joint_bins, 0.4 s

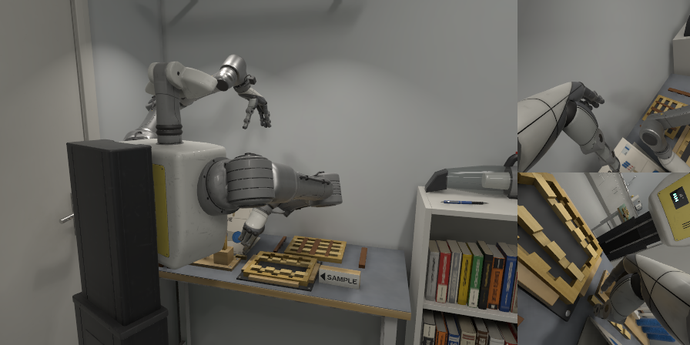R joints 77 14 -91 62 -53 87 27, 460 112 46, -16 36 -92, -93 -36 2, 16, tips 15 28 134, 16 73 136, 7 47 80, -11 43 71. L joints 99 65 -53 122 86 -100 78, 571 154 501, 0 0 -100, -100 0 0, 104, tips 9 10 133, 25 -112 135, 6 -113 135, -11 -113 131. Torso joints 694. Base. Camera -499 -770 602, 74 64 -20, 65 -76 -1

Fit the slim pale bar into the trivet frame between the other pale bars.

127 126 127 128 126 126 128 17 128 131 129 128 123 128 128 128 128 128 128 128 128 128 128 128 128 128 128 255 128 128 128 128 128 128 128 128 128 128 128 128 128 128 128 128
